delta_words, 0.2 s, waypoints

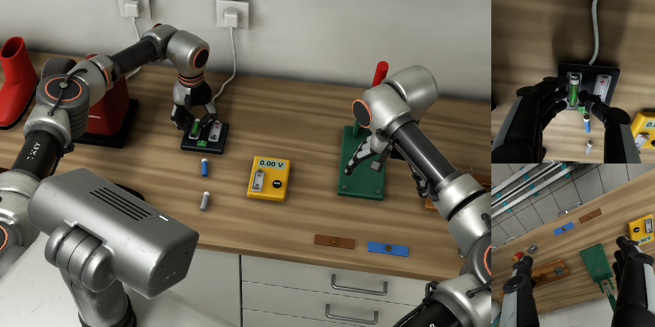R 274 1039 813, 0 100 0, -86 0 50, 126, tips 0 -75 145, 23 74 147, 0 74 147, -23 74 147. L -133 1236 1141, 0 100 0, 99 0 -16, 16, tips 0 17 144, 23 -16 147, 0 -17 147, -23 -16 147. Camera 1285, 0 78 63, 100 1 0

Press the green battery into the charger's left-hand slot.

R near 1 L right 12 up 9 near 2 tipaway 0 open 1t500501501i500500500m500500500r500500500
